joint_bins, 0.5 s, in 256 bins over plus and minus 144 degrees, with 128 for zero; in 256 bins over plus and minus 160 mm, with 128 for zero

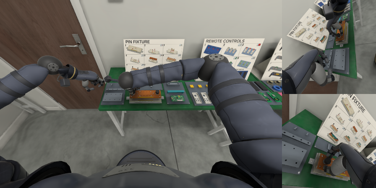R joints 91 7 -102 100 53 -89 109, 509 50 878, 0 0 -100, 98 -20 0, 31, tips 15 24 124, 24 69 125, 7 69 125, -10 40 66, -21 39 60. L joints 63 70 -61 111 94 -60 -19, 492 262 924, 0 -1 -100, -58 81 -1, 11, tips 18 -28 106, 17 -66 108, 7 -43 74, -10 -40 66, -21 -39 59. Torso joints 638. Base. Head 0 52. Camera 125 0 1342, 62 0 -79, 0 -100 0

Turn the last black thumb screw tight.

130 140 125 130 136 163 79 80 128 128 128 128 128 128 128 128 128 128 128 128 128 128 128 127 128 128 128 128 128 128 31 128 128 128 128 128 128 128 128 128 128 128 128 128 128 128 130 128 128 128 128 128
